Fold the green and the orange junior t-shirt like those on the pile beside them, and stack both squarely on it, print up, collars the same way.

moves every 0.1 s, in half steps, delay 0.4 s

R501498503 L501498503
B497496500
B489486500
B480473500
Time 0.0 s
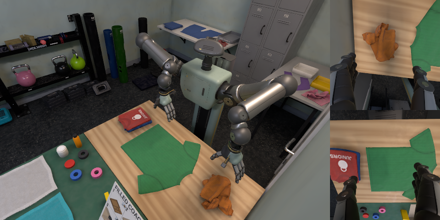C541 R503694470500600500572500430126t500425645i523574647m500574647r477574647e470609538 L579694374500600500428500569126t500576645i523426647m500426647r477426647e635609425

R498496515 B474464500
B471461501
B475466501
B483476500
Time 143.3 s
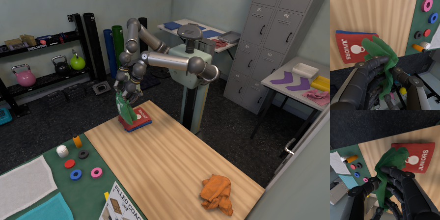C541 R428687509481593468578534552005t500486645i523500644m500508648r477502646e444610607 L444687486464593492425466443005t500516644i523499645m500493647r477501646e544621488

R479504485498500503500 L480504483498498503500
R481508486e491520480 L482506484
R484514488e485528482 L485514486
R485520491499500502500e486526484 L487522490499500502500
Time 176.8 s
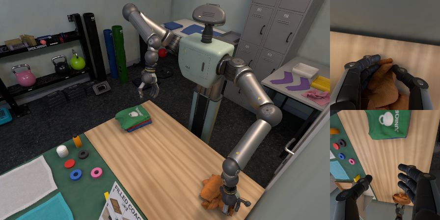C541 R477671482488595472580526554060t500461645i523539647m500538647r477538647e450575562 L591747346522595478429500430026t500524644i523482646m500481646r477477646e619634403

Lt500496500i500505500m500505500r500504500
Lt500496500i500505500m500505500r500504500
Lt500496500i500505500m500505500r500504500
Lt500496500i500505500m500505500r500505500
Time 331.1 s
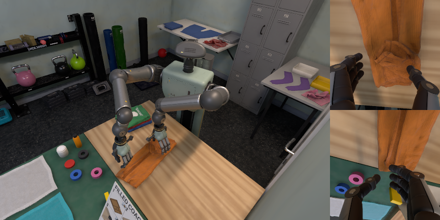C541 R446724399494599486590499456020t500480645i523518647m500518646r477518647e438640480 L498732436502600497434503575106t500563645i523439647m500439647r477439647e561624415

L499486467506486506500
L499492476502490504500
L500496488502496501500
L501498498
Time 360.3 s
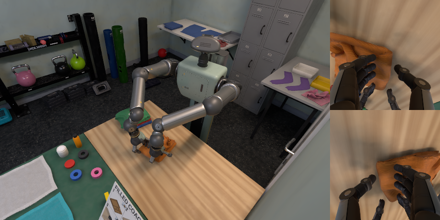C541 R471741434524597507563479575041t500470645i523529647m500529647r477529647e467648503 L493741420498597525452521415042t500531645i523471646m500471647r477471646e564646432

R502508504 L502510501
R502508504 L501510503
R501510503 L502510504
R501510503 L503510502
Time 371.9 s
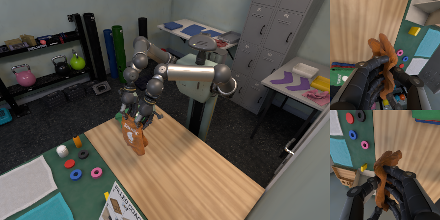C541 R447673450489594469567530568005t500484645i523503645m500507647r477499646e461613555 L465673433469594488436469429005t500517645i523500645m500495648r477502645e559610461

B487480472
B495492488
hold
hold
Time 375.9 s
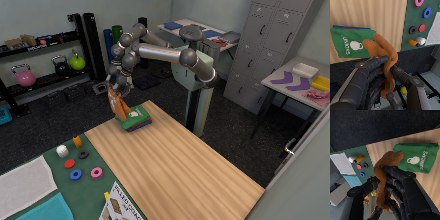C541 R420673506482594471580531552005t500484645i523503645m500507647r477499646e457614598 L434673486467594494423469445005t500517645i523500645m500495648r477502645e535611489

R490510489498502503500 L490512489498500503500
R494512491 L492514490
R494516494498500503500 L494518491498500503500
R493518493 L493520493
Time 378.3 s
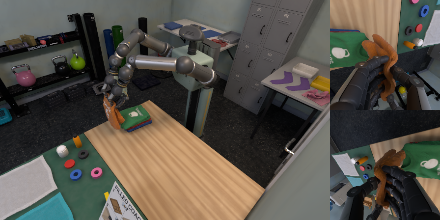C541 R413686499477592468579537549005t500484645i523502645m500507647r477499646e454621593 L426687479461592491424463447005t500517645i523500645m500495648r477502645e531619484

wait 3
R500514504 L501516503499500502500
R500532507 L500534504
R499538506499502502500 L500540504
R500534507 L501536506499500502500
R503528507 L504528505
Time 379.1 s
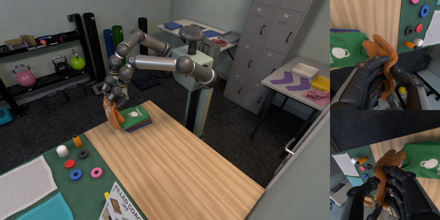C541 R413686499476592468579537549005t500484645i523502645m500507647r477499646e453621594 L426687479461592491424463447005t500517645i523500645m500495648r477502645e531619484

R506522506 L506522506
R506516506499500502500 L504516505499500502500
R505510508 L504510505
R510504511498500503500 L510504506498498503500
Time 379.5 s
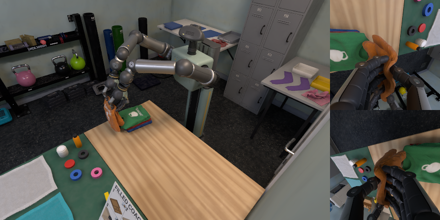C541 R412694500476591468579538548005t500484645i523502645m500507647r477499646e450625595 L425696479460591490424462447005t500517645i523500645m500495648r477502645e530623481

R518500513497502505500 L519500512497498505500
R527496517497502505500 L526496519497500505500
R532496520497500505500 L531496522497500505500e520488491
R535498524497500505500 L536498522497500505500
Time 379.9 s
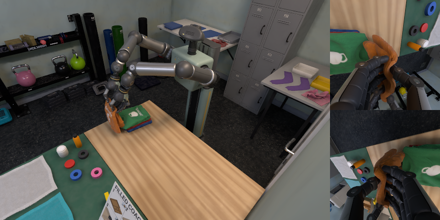C541 R413698501475591467578539548005t500484645i523502645m500507647r477499646e448626598 L426700480460591490425461447005t500517645i523500645m500495648r477502645e531624479

R536500525497500505500e497490524 L537500523497500505500
R540504527494500506500e498490527 L538504526496498507500
R543508526494502506500 L543508526495498509500
R546514528495502509500 L546514528495500509500
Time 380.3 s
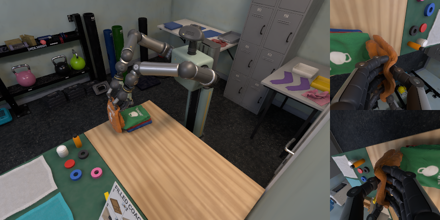C541 R419697504471589465577544547005t500484645i523502645m500507647r477499646e447624604 L431699484456589487427456448005t500517645i523500645m500495648r477502645e537621476

R548520529495500509500 L548520529495500509500
R546524528495500509500 L546524528495498509500
R544524527493500507500 L543524529493498507500
R540522527493502507500 L539524524494500506500e504498498
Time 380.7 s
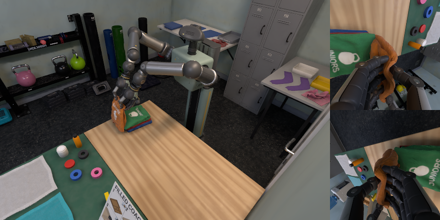C541 R427699509466586462575549544005t500484645i523502645m500507647r477499646e446622609 L440701489451586484430450449005t500517645i523500645m500495648r477502645e543620472

R538522526496502507500 L537522523496500507500e504498498
R536524522496500507500 L536522522496498507500
R532522520496500507500 L532522520496498507500
R531522522496500507500 L531524519495500509500
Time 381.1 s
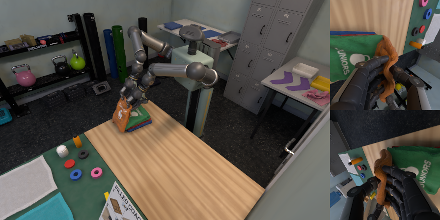C541 R436704515460582458571556542005t500484645i523502645m500507647r477499646e445622612 L449706495446581480433443451005t500517645i523500645m500495648r477502645e546620471

R530522521496500507500 L529522518495500509500
R528522520496502507500 L529522518496500507500
R529522518496502507500e507498476 L527522517497498505500
R526522516497500505500e509500477 L526522516495498504500
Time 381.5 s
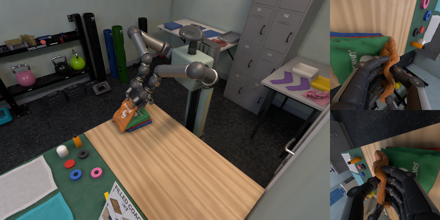C541 R443709520456578456568561539005t500484645i523502645m500507647r477499646e445623611 L456711499441578477437438453005t500517645i523500645m500495648r477502645e546620470

R524522517497500505500 L526520516495500504500
R523520516497500505500 L524520515497500505500
R522518514497500505500 L520520513497498505500
R518518513498502503500 L519518512e477502514
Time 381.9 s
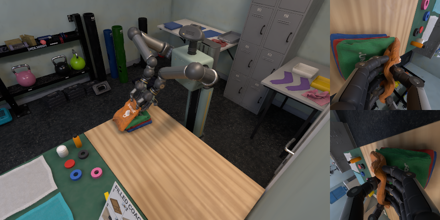C541 R449715523452574453565566537005t500484645i523502645m500507647r477499646e447623606 L462716503438574474441434455005t500517645i523500645m500495648r477502645e542621472

R516518512 L517516511499500502500e483502513
R517516511498500503500 L515514509498500503500
R515514509 L515516509
R514512508498500503500 L515514507498498503500
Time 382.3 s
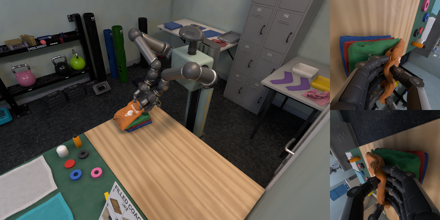C541 R454719526449571452563569535005t500484645i523502645m500507647r477499646e449623600 L466721506435571472443430456005t500517645i523500645m500495648r477502645e538622475

R511512509 L513512506
hold
R503502502 L503500502
hold
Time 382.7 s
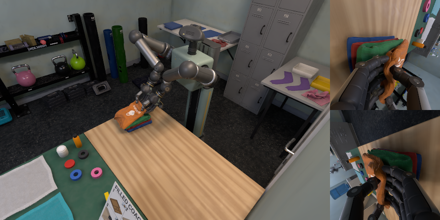C541 R457723528448569451562571534005t500484645i523502645m500507647r477499646e451625594 L469724507434569471444429457005t500517645i523500645m500495648r477502645e533623478

hold
hold
hold
hold
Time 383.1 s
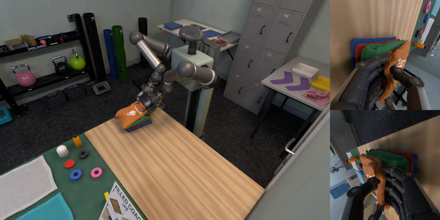C541 R458724528447569451561571534005t500484645i523502645m500507647r477499646e451625593 L470726508433568471445428457005t500517645i523500645m500495648r477502645e532623479

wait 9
R505500503 L505502503
R509502505 L509504505
R509504505497500501500e509494489 L509504505
R509504505e516488486 L509504505
R510502506e516488489 L510504506
R509502505e515488491 L510502506
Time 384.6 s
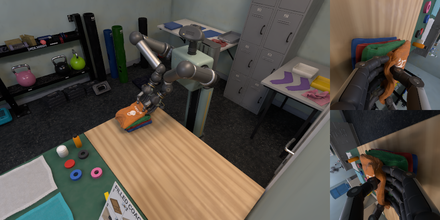C541 R458725528447569451561571534005t500484645i523502645m500507647r477499646e451625592 L471726508433569471445428457005t500517645i523500645m500495648r477502645e532623479

R504502505
R502500504
hold
hold
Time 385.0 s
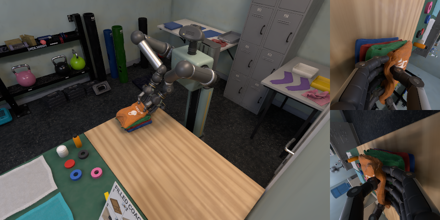C541 R460726529447568450561572533005t500484645i523502645m500507647r477499646e456622589 L472727509433569471445428457005t500517645i523500645m500495648r477502645e530623481

R498496499i500497498m500489495 L498498499500502500500t500484493r500506497
R495494497t500511495i500503500m500495497r500501499 L495496497t500490496i500497500m500505497r500498500
R495494497t500499499i500514502m500508499r500515501 L495494497t500501499i500485502m500491499r500484502
R497496498t500490500i500521502m500516499r500521500 L496494500t500509500i500483501m500482499r500476501
R498496499t500488501i500520502m500517500r500518500 L497494501t500511501i500480501m500483499r500479500
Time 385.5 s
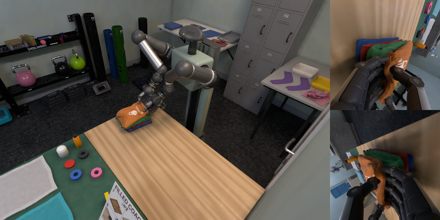C541 R460726529447568450561572533005t500484645i523502645m500507647r477499646e456622589 L472727509433569471445428457005t500517645i523500645m500495648r477502645e530624480

R498494499t500489501i500512500m500513500r500515500 L498494499i500485501m500486499r500484500
R498494499t500495500i500505500m500506500 L500494500t500505501i500491501m500493500r500492500
R500494500t500498500m500501500r500504500 L499494502t500502500m500498500r500497500
R502494501 L499494502
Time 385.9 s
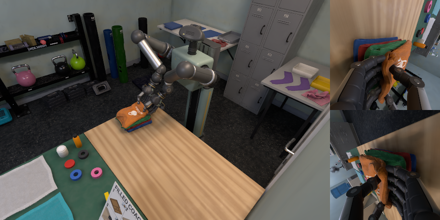C541 R458725528447568450561572533019t500481644i523517647m500517646r477514646e455622590 L471727508433569471444428458019t500521644i523487646m500484647r477485647e532624479

R502494501 L502494501
R502494501 L502494501
R502494501 L502494501
R505494503504500498500 L504492505501500498500
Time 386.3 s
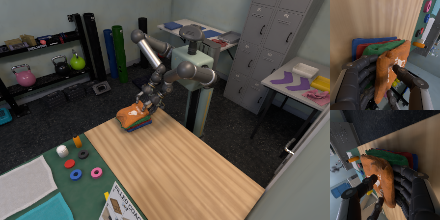C541 R458724528447568450561572533034t500474645i523525647m500526647r477525646e454621592 L470726508433569471445428458035t500527645i523475647m500475646r477475646e533623478

R509492505506500494500 L507492507503500495500
R511492509504500493500 L514492508504502493500
R513494513504498493500 L518492509504502493500
R518494516504498493500 L521492511504500493500
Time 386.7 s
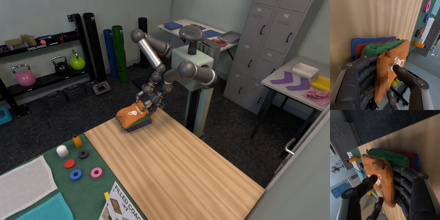C541 R458723528447569450561572534034t500473645i523525647m500525647r477525646e454621593 L471725508433569471444429458034t500527645i523475647m500475646r477475646e534622478

R519492519504500493500 L523492512504500493500
R519490519504500493500 L523492512504500493500
R520488517504500493500 L526488511504500493500
R522482518505498491500 L528482512506502490500e531482491
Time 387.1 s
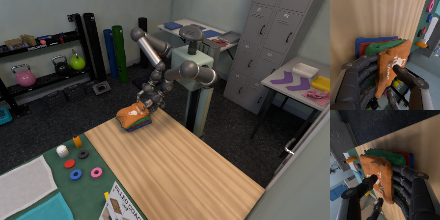C541 R460722530451573453564567537034t500473645i523525647m500525647r477525646e453619597 L474723509437573474441433456034t500527645i523475647m500475646r477475646e537621476

R521478520509498489500 L528476512507502488500
R519472519510500487500 L526470511510502487500
R514470516508500486500 L523466505508502486500
R506468509509498485500e492490554 L515466498509500485500
